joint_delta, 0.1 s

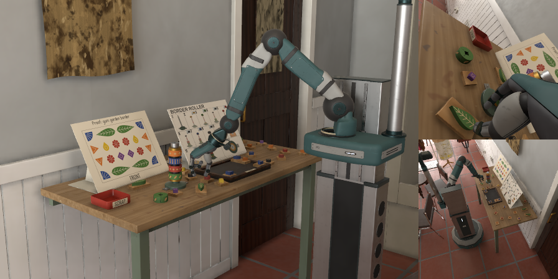R joints 58 40 118 -17 -11, 343 -445 72, -8 -9 -99, 65 -76 1, 17, tips 15 24 125, 15 69 126, 6 43 74. Torso joints 736. Base. Camera 1828 891 674, -74 -64 -23, -66 76 0

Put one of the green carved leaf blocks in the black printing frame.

R495522502476497503t501498500i500502500m500500500 B500500500
